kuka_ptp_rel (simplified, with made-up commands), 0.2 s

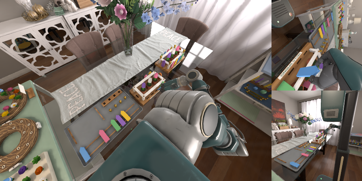R joints -48 21 59 112 92 -83 -138, 197 -455 166, 60 -21 -77, 12 98 -18, 17, tips 15 25 124, 15 68 126, 7 44 63, -10 42 56, -22 41 51. Torso joints 811. Base. Head -46 60. Camera 94 -53 755, 35 -35 -87, -72 -69 0

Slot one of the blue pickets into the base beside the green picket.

PTP_REL {A1 1.86, A2 -1.01, A3 -0.65, A4 -4.21, A5 0.82, A6 1.13, A7 -6.09}
GRIP(1.7)
SET_thumb({thumb_x 1.1, thumb_y 0.2, thumb_z -1.0})
SET_middle({middle_x 0.0, middle_y 1.0, middle_z 0.1})
